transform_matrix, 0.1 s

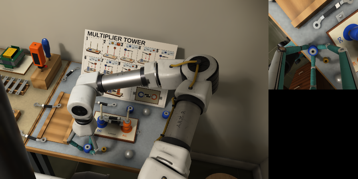R 350 23 18, 0 0 -100, 39 -92 0, 31, tips 0 -22 199, 19 11 199, -19 11 200. Base. Camera -75 -163 870, 67 5 -74, 17 -98 9
matrix: 0.919 0.395 0.004 0.350 0.395 -0.919 0.000 0.023 0.004 0.002 -1.000 0.018; gripper: 0.031; thumb: 0.000 -0.022 0.199; index: 0.019 0.011 0.199; middle: -0.019 0.011 0.200
base: 0.000 0.000 0.000

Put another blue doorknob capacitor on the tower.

matrix: 0.919 0.395 0.004 0.350 0.395 -0.919 0.000 0.024 0.004 0.002 -1.000 0.018; gripper: 0.028; thumb: 0.000 -0.022 0.200; index: 0.018 0.010 0.199; middle: -0.018 0.010 0.200
